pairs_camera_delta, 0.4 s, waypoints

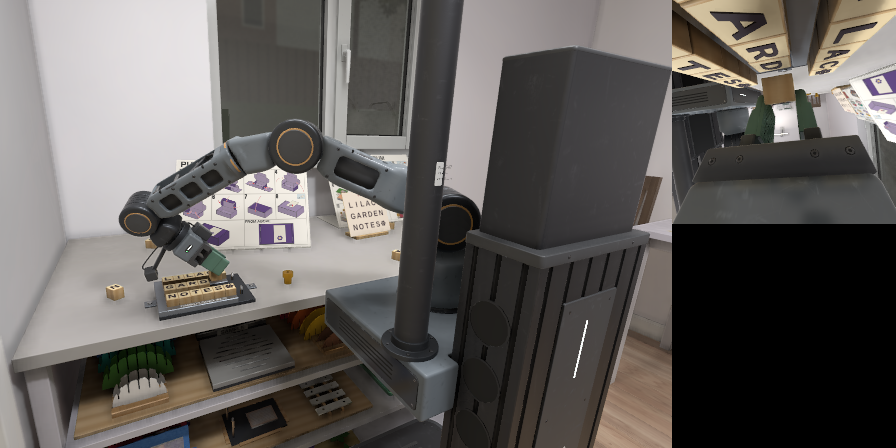R -265 88 828, 63 58 52, -48 -24 85, 28. Base. Camera 1119, 3 -97 -26

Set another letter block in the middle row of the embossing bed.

position x=+1 y=+21 z=+7 grip=-5 | base forward=+0 left=+0 turn_left=+0.0
